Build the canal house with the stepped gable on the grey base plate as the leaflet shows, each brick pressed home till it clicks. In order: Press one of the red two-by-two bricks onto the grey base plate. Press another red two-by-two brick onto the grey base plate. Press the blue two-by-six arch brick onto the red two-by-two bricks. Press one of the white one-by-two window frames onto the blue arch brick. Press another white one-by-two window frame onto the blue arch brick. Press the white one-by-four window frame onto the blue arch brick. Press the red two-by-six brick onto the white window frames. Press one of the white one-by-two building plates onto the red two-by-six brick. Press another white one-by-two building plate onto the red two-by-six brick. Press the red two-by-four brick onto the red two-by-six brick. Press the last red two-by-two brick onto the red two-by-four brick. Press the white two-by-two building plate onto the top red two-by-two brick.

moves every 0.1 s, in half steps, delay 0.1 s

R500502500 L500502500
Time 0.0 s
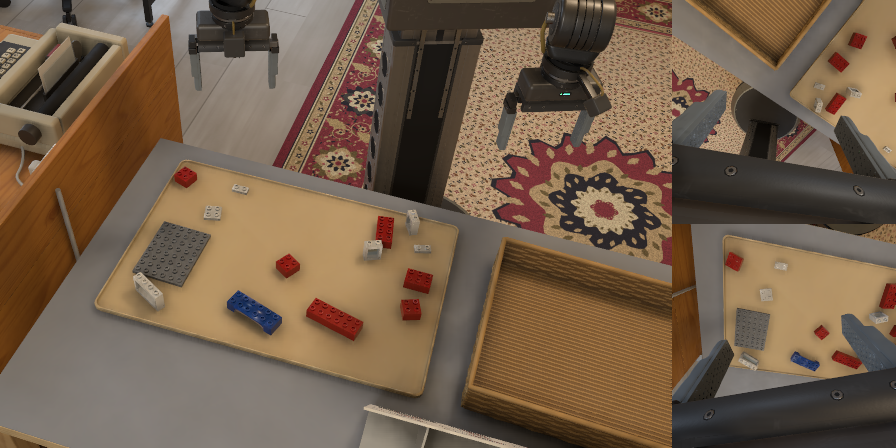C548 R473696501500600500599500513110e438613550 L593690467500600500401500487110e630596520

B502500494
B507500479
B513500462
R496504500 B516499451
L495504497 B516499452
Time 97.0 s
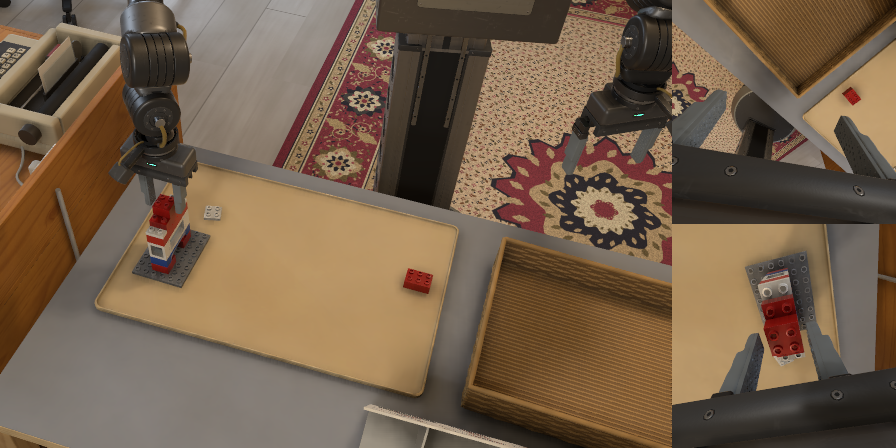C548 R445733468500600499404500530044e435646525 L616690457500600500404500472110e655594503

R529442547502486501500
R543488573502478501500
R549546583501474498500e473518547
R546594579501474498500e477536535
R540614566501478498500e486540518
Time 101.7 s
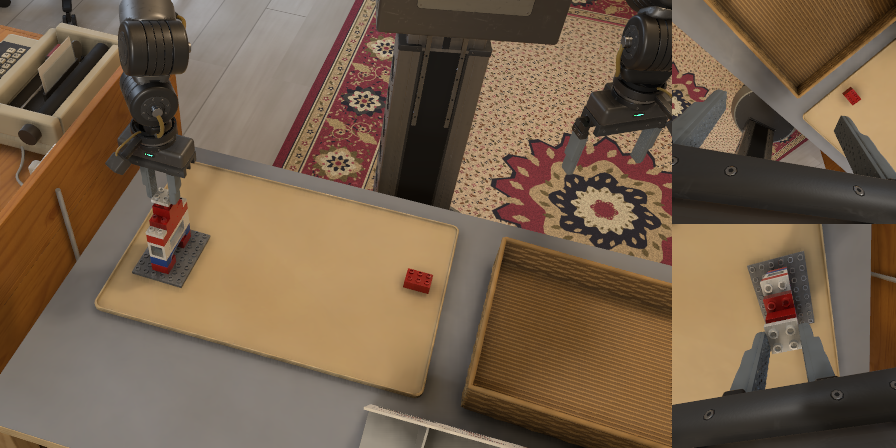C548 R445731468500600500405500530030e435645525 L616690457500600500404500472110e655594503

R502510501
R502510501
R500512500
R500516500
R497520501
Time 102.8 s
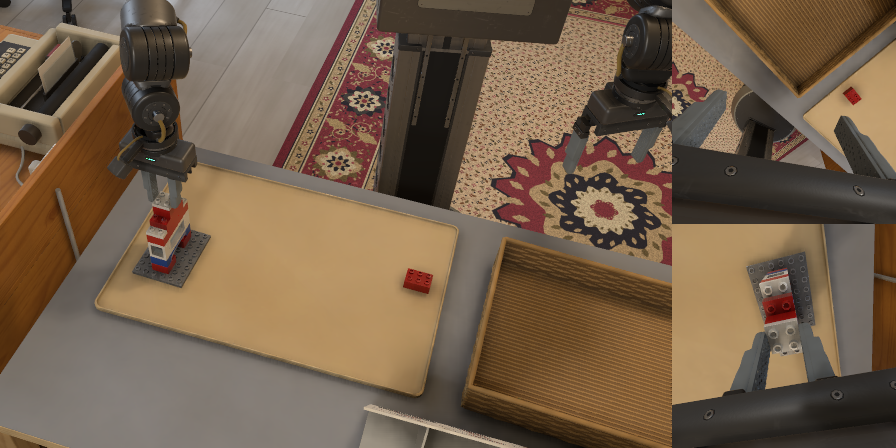C548 R445733468500600500405500530030e435646525 L617690457500600500404500472110e655594503

R502502501
hold
hold
R500498500
R500486500
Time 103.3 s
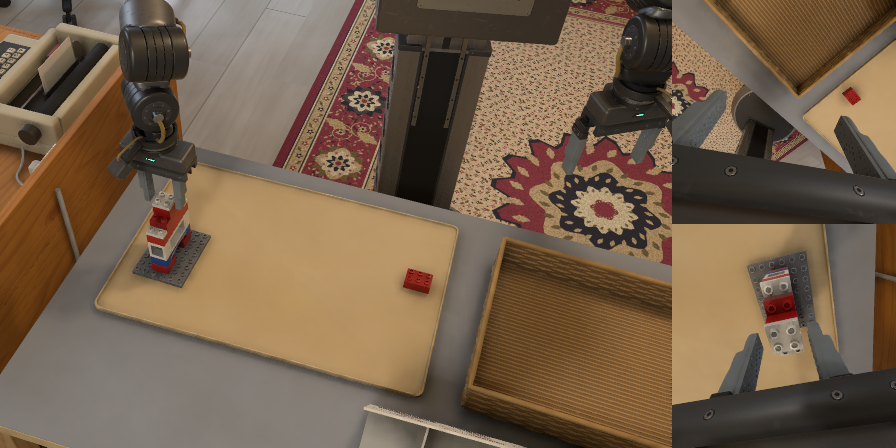C548 R445733468500600500405500530045e435646525 L616690457500600500404500472110e655594503

R505470503
R529454513e501460512
R556446527e501452516
R582454541e501456516
R596468549e503464511
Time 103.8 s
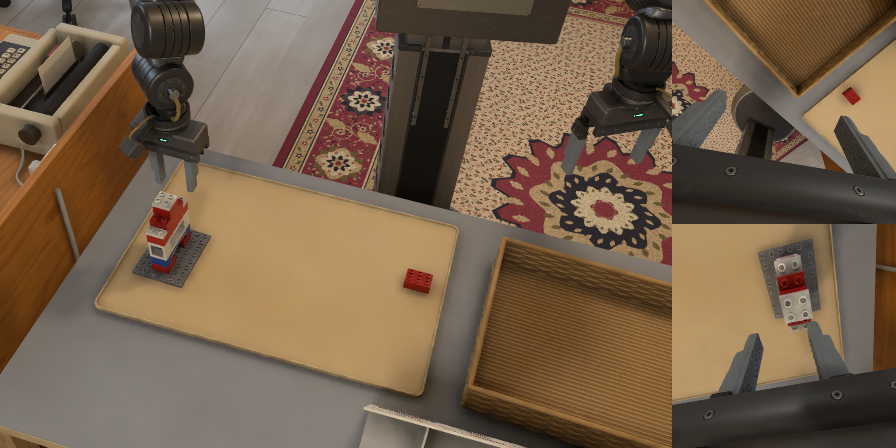C548 R455722473500600500405500530045e435639528 L616690457500600500404500472110e655594503

R597480547e508468502
R588486542e512472495
R565490532
R543494521
R521498511
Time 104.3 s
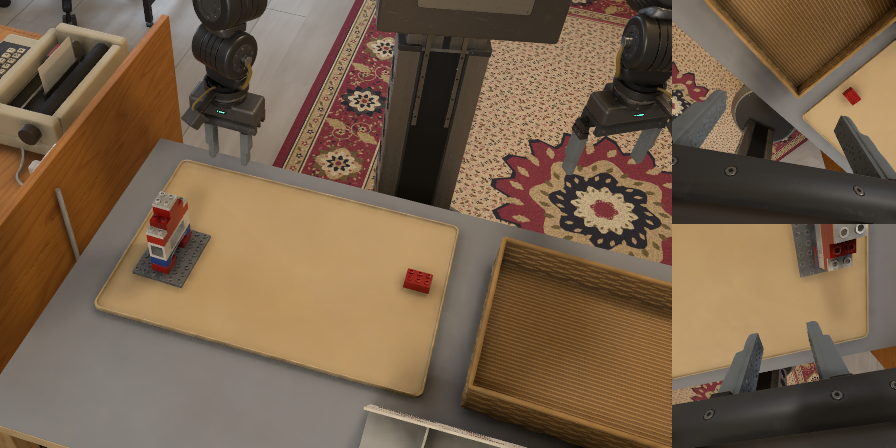C548 R473718482500600500405500530045e437634528 L617690457500600500404500472110e655594503

hold
hold
hold
hold
hold
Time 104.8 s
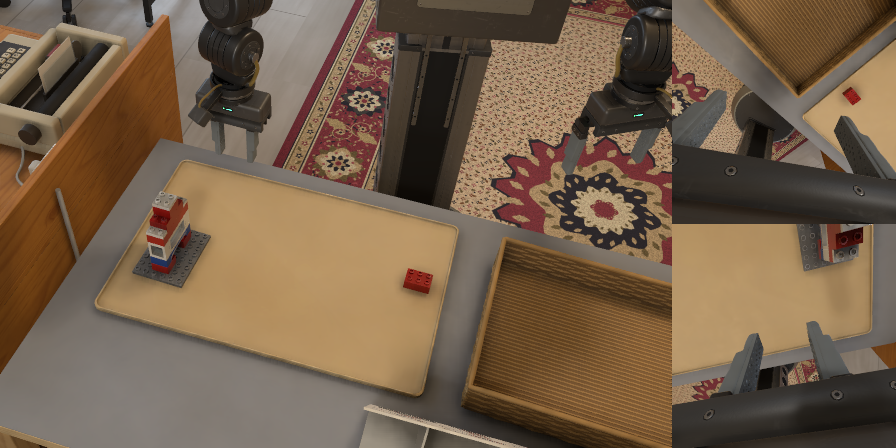C548 R474718483500600500405500530045e437633527 L616690457500600500404500472110e655594503

hold
hold
hold
hold
hold
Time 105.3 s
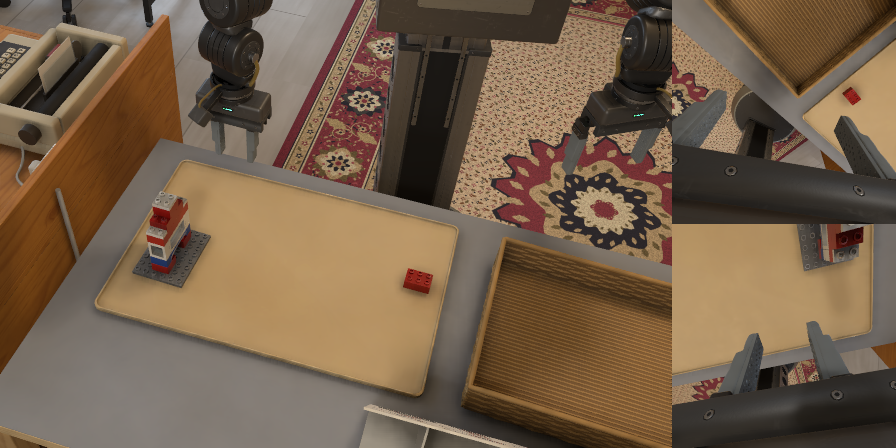C548 R474718483500600500405500530045e437634527 L616690457500600500404500472110e655594503

hold
hold
hold
hold
hold
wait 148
done
